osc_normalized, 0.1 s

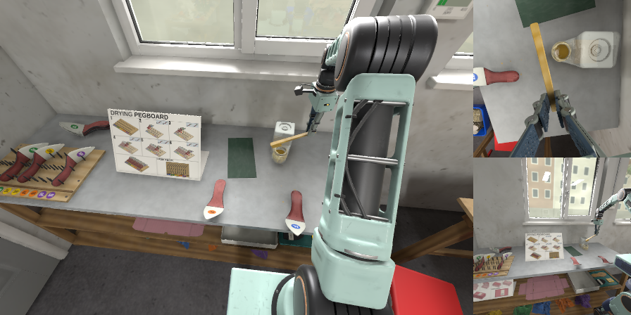R 618 -92 252, 2 -3 -100, 99 12 2, 13. Base. Head 6 49. Camera -2 143 763, 66 7 -75, 10 -99 0

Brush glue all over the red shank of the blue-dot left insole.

[0.039, 0.023, 0.031, -0.017, 0.007, 0.005, 0.87, 0.000, 0.000, 0.000, 0.000, 0.000]
